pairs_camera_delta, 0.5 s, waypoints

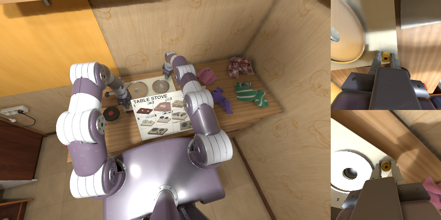R 20 -269 993, -6 24 97, 52 -82 24, 31. L -260 -35 875, 0 48 88, -12 87 -47, 26. Base. Camera 827, 0 -47 -88

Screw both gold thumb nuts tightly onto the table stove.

R: position x=+1 y=+0 z=+0 rotation rx=-3.6 ry=+13.8 rz=+56.5 grip=-15 | L: position x=+1 y=-1 z=+1 rotation rx=+0.5 ry=+25.1 rz=+46.5 grip=+10 | base forward=+0 left=+0 turn_left=+0.0
